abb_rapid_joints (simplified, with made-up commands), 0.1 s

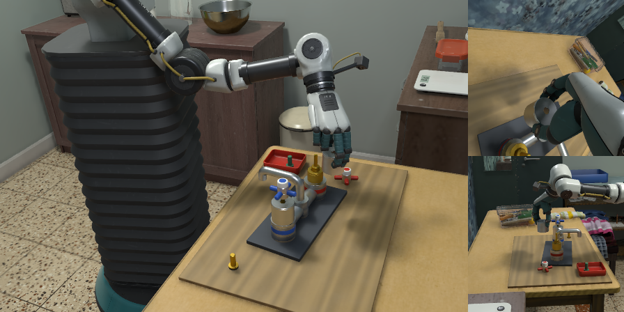R joints 33 4 68 -31 -87 67, 560 -360 164, -1 1 -100, 33 -95 -1, 41, tips 15 17 124, 24 73 126, 6 73 125, -10 43 56, -22 42 51. Torso joints 410. Base. Camera 512 -1253 682, -16 85 -50, 99 15 -7
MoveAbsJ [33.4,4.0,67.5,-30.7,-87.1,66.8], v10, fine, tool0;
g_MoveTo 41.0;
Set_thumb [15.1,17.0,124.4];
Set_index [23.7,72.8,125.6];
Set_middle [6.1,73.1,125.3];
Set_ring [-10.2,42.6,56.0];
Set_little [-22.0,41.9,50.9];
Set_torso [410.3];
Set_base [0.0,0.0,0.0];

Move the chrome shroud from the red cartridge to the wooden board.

MoveAbsJ [35.9,7.5,56.3,-27.1,-75.5,65.4], v500, fine, tool0;
g_MoveTo 26.1;
Set_thumb [15.8,31.7,121.7];
Set_index [22.7,65.1,124.3];
Set_middle [6.1,65.3,123.2];
Set_ring [-10.4,42.7,56.0];
Set_little [-21.5,41.7,50.9];
Set_base [-0.1,-0.2,0.0];
